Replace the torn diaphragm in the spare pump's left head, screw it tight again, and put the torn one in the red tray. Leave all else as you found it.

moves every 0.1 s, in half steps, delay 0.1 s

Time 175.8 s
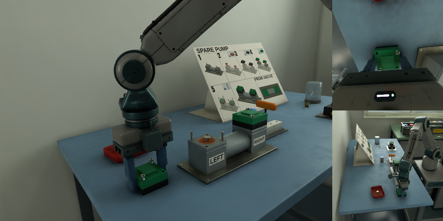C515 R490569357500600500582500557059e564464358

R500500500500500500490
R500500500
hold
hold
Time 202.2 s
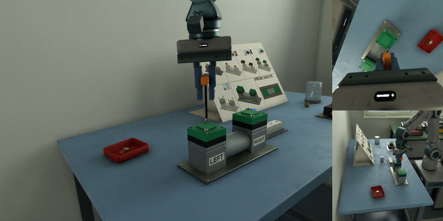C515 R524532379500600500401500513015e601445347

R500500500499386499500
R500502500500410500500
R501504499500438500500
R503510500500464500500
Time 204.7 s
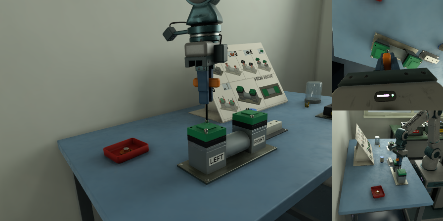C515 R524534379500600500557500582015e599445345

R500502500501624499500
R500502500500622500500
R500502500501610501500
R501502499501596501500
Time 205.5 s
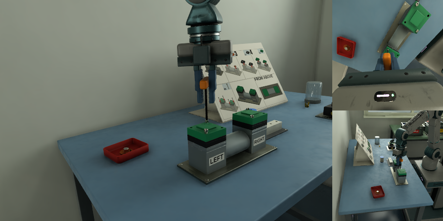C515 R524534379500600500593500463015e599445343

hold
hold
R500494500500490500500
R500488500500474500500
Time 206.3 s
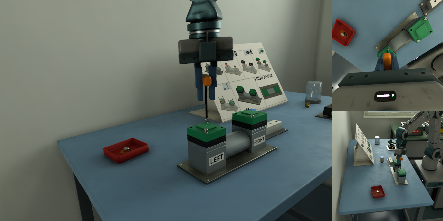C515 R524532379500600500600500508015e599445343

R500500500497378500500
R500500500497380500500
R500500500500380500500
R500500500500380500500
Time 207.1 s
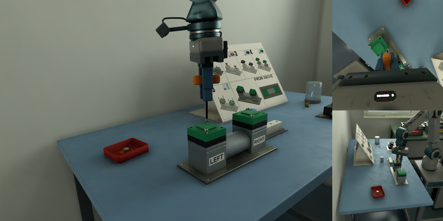C515 R524532379500600500481500598015e600445345

R500500500499380501500
R500500500499380501500
R500500500500378500500
R500500500500378500500
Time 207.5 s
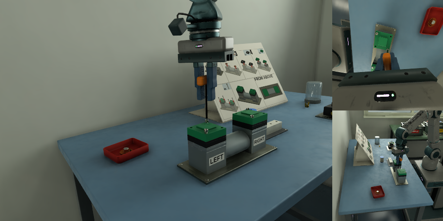C515 R524532379500600500415500552015e600445346

R500500500500378500500
R501500501499384499500
R500500500499402499500
R500500500500426500500
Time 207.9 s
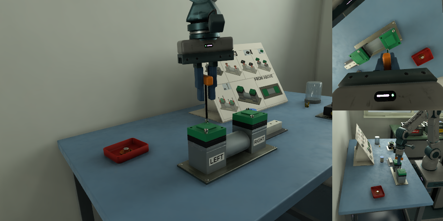C515 R524532379500600500404500474015e601445347

R500500500499444501500
R501502499499456501500
R500508500500468500500
R500514500500480500500
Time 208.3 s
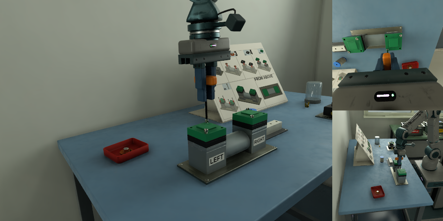C515 R524532378500600500420500440015e601445347

R500510500500490500500
hold
R500504500
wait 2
R500504500500546500500
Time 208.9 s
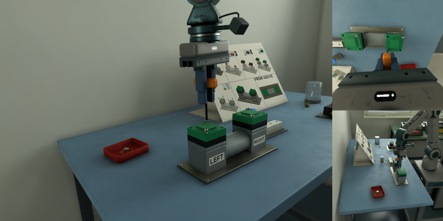C515 R524533378500600500424500435015e601445348

R500504500500594500500
R500504500500620500500
R500504500500622500500
R500504500500624500500
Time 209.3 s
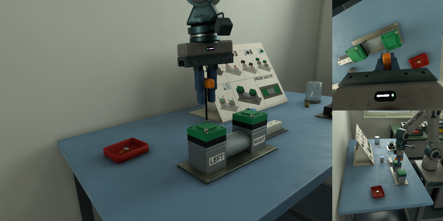C515 R524534379500600500402500478015e601445347

R500504500500624500500
R500504500500624500500
R500504500500624500500
R500504500501624499500
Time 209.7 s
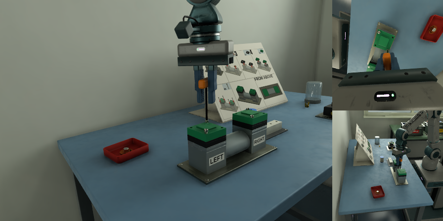C515 R524534379500600500418500558015e600445346

R500504500500624500500
R500502500500624500500
R500502500500624500500
R500502500500622500500
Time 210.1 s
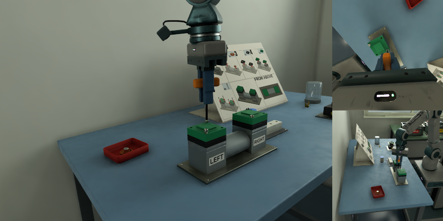C515 R524534379500600500489500599015e600445345

R501502499500622500500
R501502499501624501500
R500502500500624500500
R500502500500624500500
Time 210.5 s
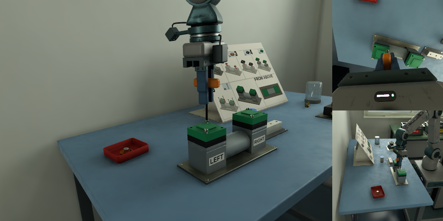C515 R524534379500600500566500575015e599445344

R500502500500622500500
R500502500500622500500
R500502500500622500500
R500502500500622500500
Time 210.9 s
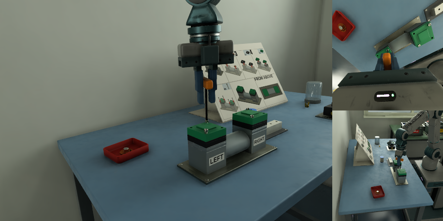C515 R524534379500600500600500501015e599445343

R501502499503622500500
R501502499503622500500
R500502500500620500500
R500502500500608500500
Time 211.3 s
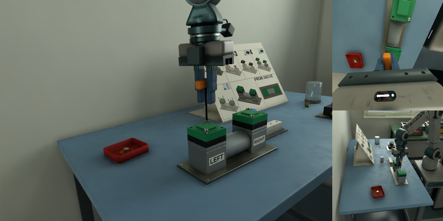C515 R524534379500600501567500426015e598445343

R500502500500588500500
R500502500500554500500
hold
R500502500500504500500
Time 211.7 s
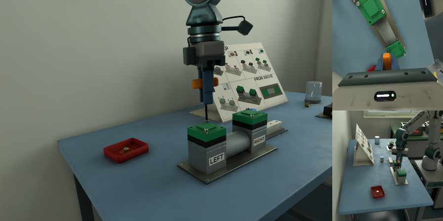C515 R524534379500600500513500401015e598445342

hold
hold
R500494500500488500500
R500488500500470500500
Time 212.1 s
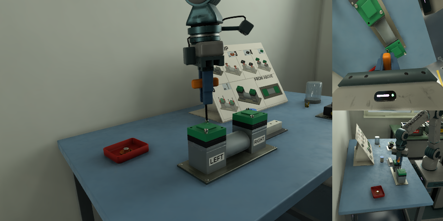C515 R524534379500600500510500401015e598445342

R500488500500434500500
R500494500500402500500
R500500500499384499500
R500500500499380499500
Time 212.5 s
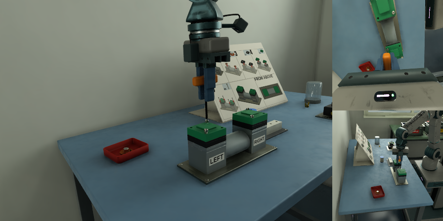C515 R524532379500600500549500413015e599445342

R500500500499380499500
R500500500497378500500
R500500500497378500500
R500500500499378501500
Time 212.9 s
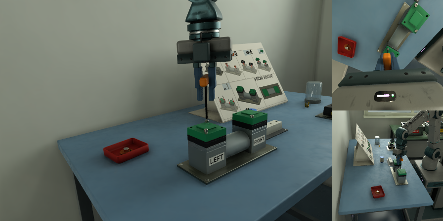C515 R524532378500600500597500477015e599445343

R500498500500380500500
R503498500500380500500
R500500500499378499500
R500502500499378499500
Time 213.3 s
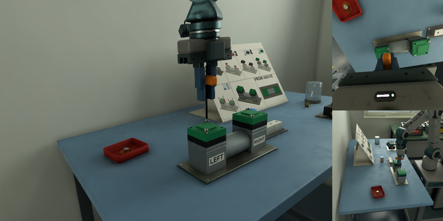C515 R524532378500600500582500557015e599445344

R500500500500378500500
R501500501500380500500
R501498501500380500500
R500500500499378499500
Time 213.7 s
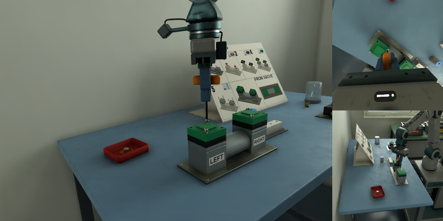C515 R524532378500600500513500599015e600445344

R500500500499378499500
R500500500499378499500
R500500500499380501500
R500500500499380501500
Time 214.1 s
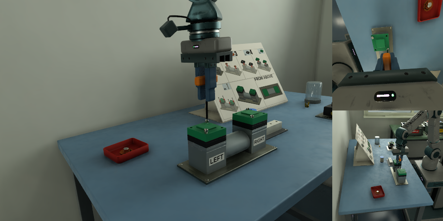C515 R524532379501600500435500576015e600445345

R501500499500378500500
R500500500499378499500
R500500500499380499500
R499500501497386500500
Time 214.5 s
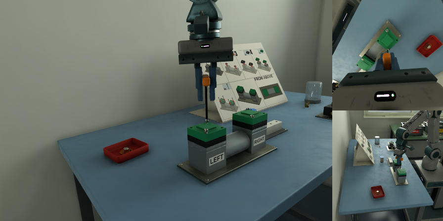C515 R524532378500600500400500502015e601445346

R500500500500410500500
R500502500500438500500
R500508500500464500500
R500514500499478501500
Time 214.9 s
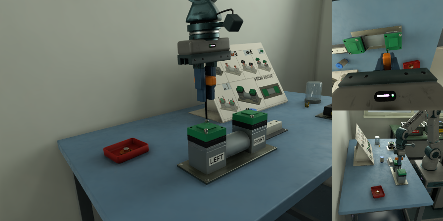C515 R524532378500600500418500443015e601445347

R500512500
R500504500500496500500
hold
R500504500
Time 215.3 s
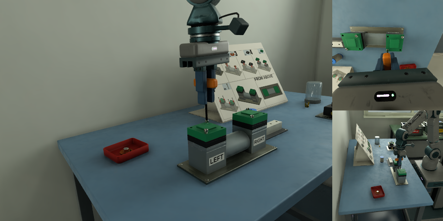C515 R524534379500600500424500435015e601445348

hold
R500504500500526500500
R500504500500570500500
R500504500500606500500
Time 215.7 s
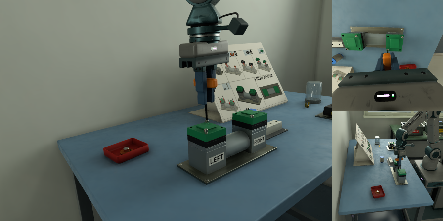C515 R524534379500600500422500438015e601445348

R500504500500622500500
R500504500500624500500
R501504499501624501500
R501504499501624499500
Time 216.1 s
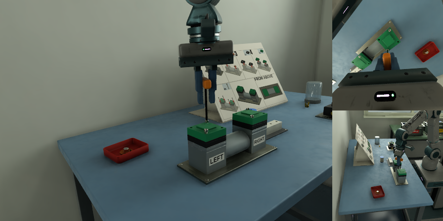C515 R524534379500600500400500510015e600445347

R500504500500624500500
R500504500500624500500
R500504500500622500500
R500502500500622500500
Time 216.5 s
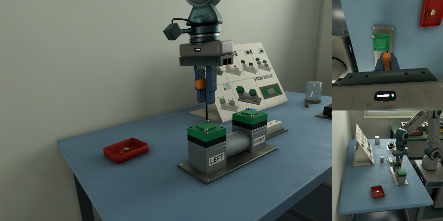C515 R524534379500600500441500580015e600445346

R500502500500624500500
R501502499500624500500
R501502499500624500500
R500502500500624500500
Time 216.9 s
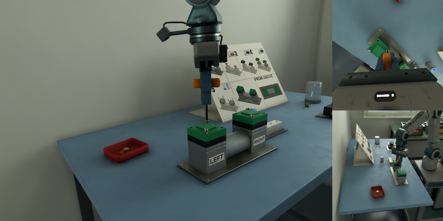C515 R524534379500600500520500598015e599445345

R500502500500624500500
R500502500500624500500
R500502500500622500500
R501502499500622500500
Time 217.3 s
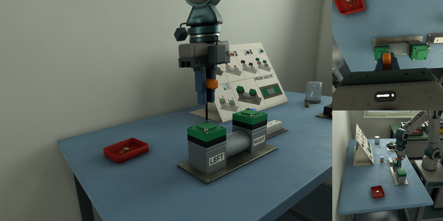C515 R524534379500600500586500551015e599445344

R501502499501622501500
R501502499501624501500
R500502500500624500500
R500502500499622499500
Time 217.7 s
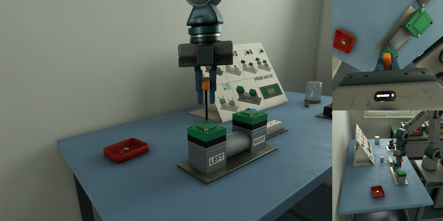C515 R524534379499600501595501470015e599445343

R500502500500622500500
R500502500501614501500
R500502500500602500500
R500502500500572500500
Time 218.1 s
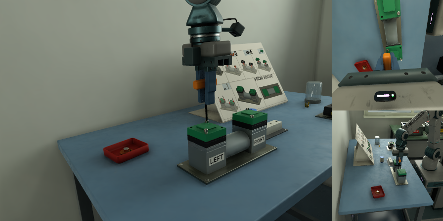C515 R524534379500600500543500410015e598445342

R499502499500538500500
hold
hold
hold
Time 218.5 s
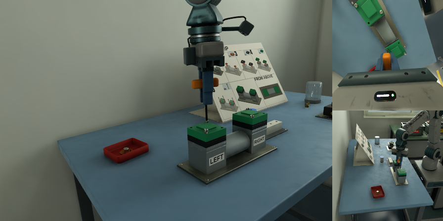C515 R524534379500600500511500401015e598445342

R500494500500488500500
R500488500500470500500
R500488500500436500500
R500494500499404499500
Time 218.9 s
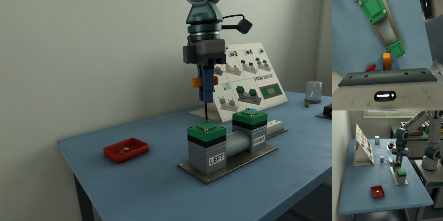C515 R524533379500600500524500403015e598445342

R500498500499384499500
R500500500499378499500
R501500499499378501500
R500500500497378500500
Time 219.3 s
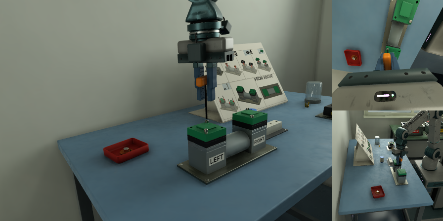C515 R524532378500600500586500448015e599445342

R501500501499380499500
R500500500500380500500
R500500500500380500500
R500498500500378500500
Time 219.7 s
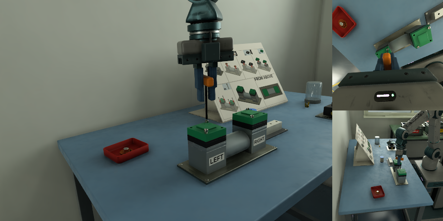C515 R524532378500600500596500528015e599445343

R501500501499378499500
R500500500499378499500
R500500500499378499500
R500500500500378500500
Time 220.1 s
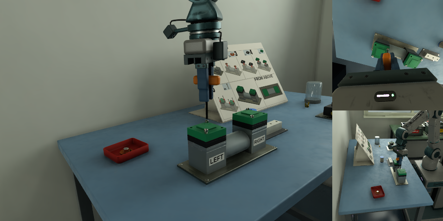C515 R524532378500600500543500590015e599445344

R500500500499380501500
R500500500499380501500
R500500500499378499500
R501500501500378500500
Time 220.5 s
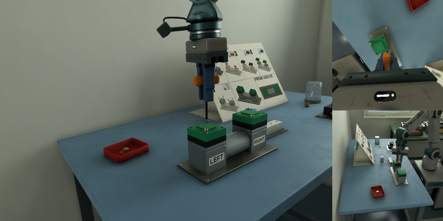C515 R524532378500600500462500592015e600445345

R501500501500378500500
R500500500500380500500
R500500500499378499500
R500500500499378499500
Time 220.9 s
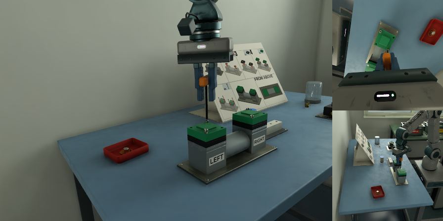C515 R524532378500600500406500533015e600445346

R500498500500380500500
R500500500499386501500
R500500500499410501500
R501504501499438499500
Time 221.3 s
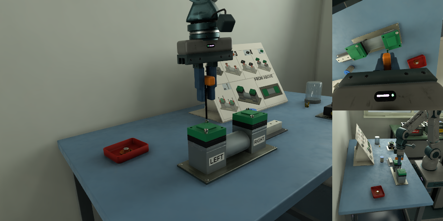C515 R524532378500600500411500455015e601445347

R500508500500464500500
R500514500500478500500
hold
hold
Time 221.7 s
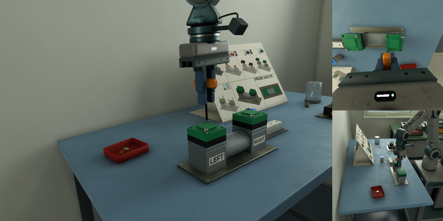C515 R524534379500600500424500435015e601445347

hold
R500504500500546500500
R500504500500594500500
R500504500500620500500
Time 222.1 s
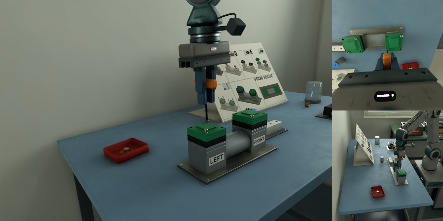C515 R524534379500600500414500450015e601445347

R500504500500622500500
R500504500500624500500
R500504500501624499500
R500504500500624500500
